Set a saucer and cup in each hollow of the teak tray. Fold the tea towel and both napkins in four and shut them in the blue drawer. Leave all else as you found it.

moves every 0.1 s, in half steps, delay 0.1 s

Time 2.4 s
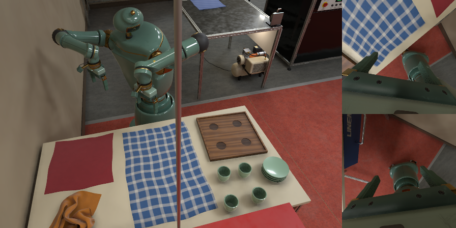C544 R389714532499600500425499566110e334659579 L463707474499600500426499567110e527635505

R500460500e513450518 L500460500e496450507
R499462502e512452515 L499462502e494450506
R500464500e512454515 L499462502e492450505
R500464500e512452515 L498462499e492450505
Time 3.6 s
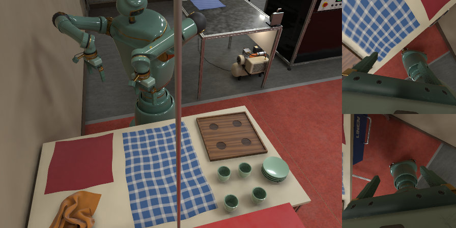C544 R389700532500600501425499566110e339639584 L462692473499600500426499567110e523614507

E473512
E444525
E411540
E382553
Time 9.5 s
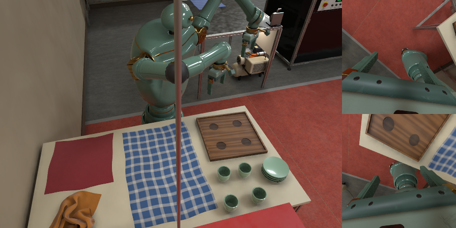C544 R552700501499600500436499423110e501639450 L608692576500600499435499424110e573614636

hold
hold
E497493
E488470
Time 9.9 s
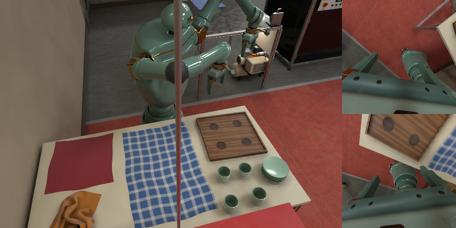C544 R552700501499600500436499423110e500639450 L608692576500600499435499424110e573614636

E476439
E465411
E461399
E464408
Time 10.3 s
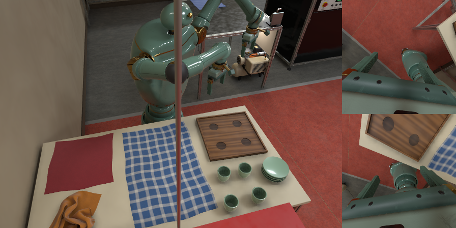C544 R552700501499600500436499423110e500639450 L608692576500600499435499424110e573614636

E475436
hold
hold
hold
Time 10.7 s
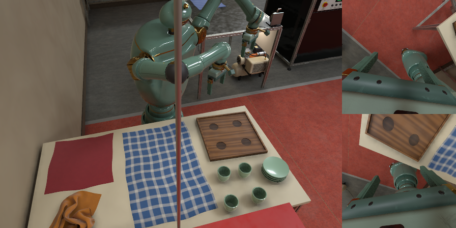C544 R551700501499600500436499423110e500639450 L608692576500600499435499424110e573614636

hold
hold
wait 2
B501500500
B504499501
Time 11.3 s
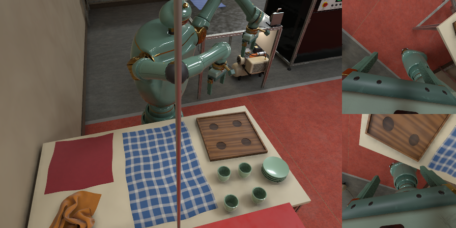C544 R551700501499600500436499423110e500639450 L608692576500600499435499424110e573614636

B508499501
B512498500
B515497500
B517497501
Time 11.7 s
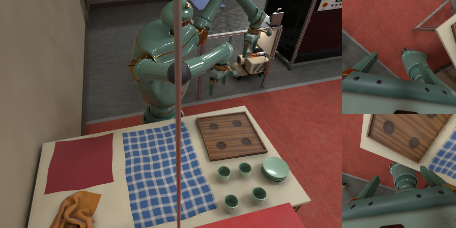C544 R554700498499600500436499423110e503639448 L611692574500600499435499424110e575614633

B520497501
B522497501
B524496502
B525496502
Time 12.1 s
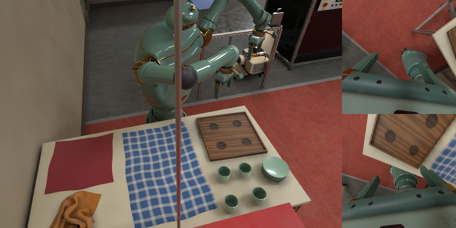C544 R560700492499600500436499423110e508639442 L617692567500600499436499424110e580614627

B526496501
B526496501
B525495501
B524495501
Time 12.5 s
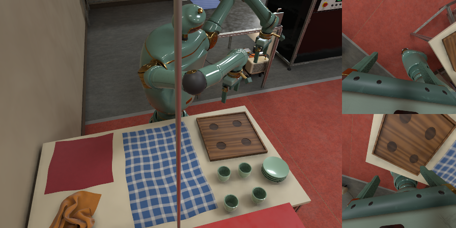C544 R568700484499600500437499423110e516639433 L624692559500600499436499423110e587614619

B523496501
B521497501
B519497501
B516497501
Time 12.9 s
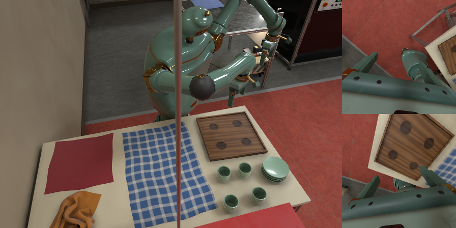C544 R574700477499600500437499422110e523639426 L630692552500600499436499423110e593614612

B513498501
B510499501
B506499500
hold
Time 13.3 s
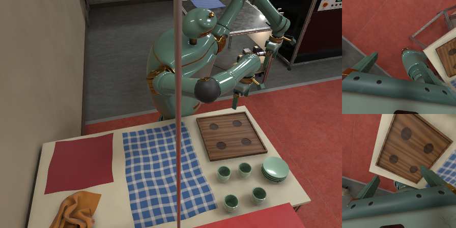C544 R578700473499600500437499422110e527639421 L634692549500600499436499423110e597614608

hold
hold
hold
hold
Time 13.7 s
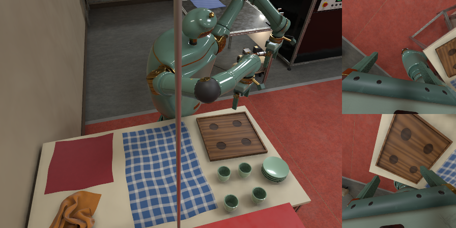C544 R578700473499600500437499422110e528639421 L634692549500600499436499423110e597614607

hold
hold
R504504485500502500500
R513510467500506500500
R519518449500508500500
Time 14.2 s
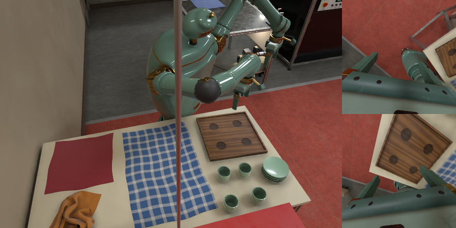C544 R578700472499600500437499423110e527639421 L634692549500600499436499423110e597614607

R522520439500510500500
R523522434500510500500
R524522433498510499500
R526522431498510499500
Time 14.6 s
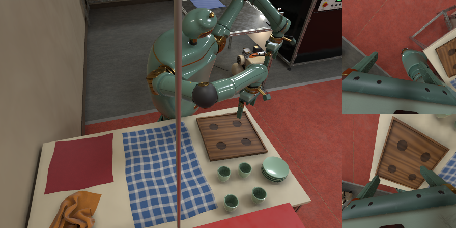C544 R583705459499600500432499427110e525643417 L634692549500600499436499423110e597614607

R526522431498510499500
R526522434500512497500
R525522436498512499500
R526522434500510500500
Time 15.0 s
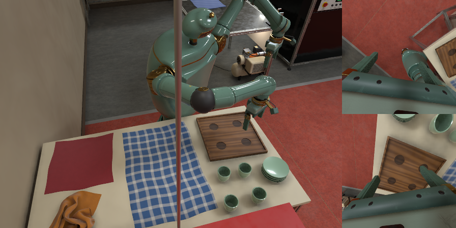C544 R589709447499600500427499432110e524646415 L634692549500600499436499423110e597614607

R526522434500510500500
R524522433498510499500
R523522434498510499500
R524522433498510499500
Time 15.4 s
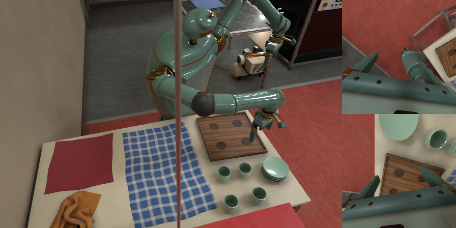C544 R595715430499600500421500439110e525650414 L634692548500600499436499423110e597614607

R526522434498512499500
R525522436498512499500
R525522436498510499500
R524520440498508499500
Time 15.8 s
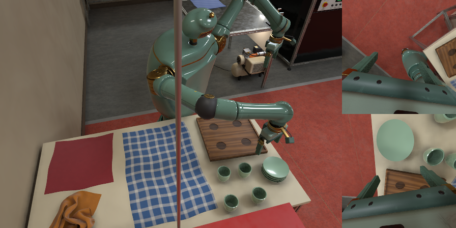C544 R601720416499600500416499446110e529655416 L634692548500600499436499423110e597614607

R522518446498508499500
R518514458500508497500
R511510470
R507502485498502499500
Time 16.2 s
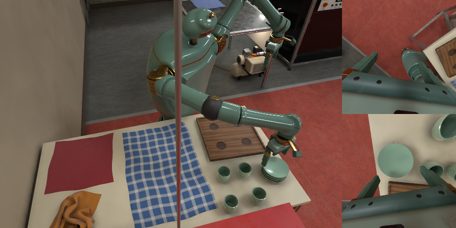C544 R605724405499600500413500450110e535661421 L634692548500600499436499423110e597614607

hold
hold
hold
hold
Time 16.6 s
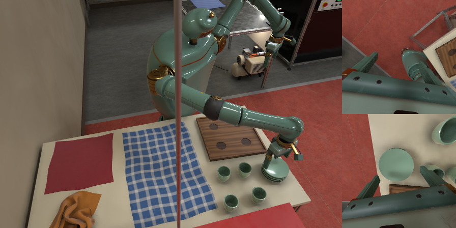C544 R606725403500600500412500452110e537662422 L634692549500600499436499423110e597614607

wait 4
R500500500
R500504500
R502510501
R503510500
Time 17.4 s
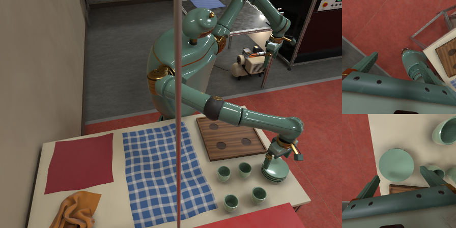C544 R607725402500600500412500452110e537662422 L634692549500600499436499423110e597614607

R503510500
R503510500
R503510500
R503510500
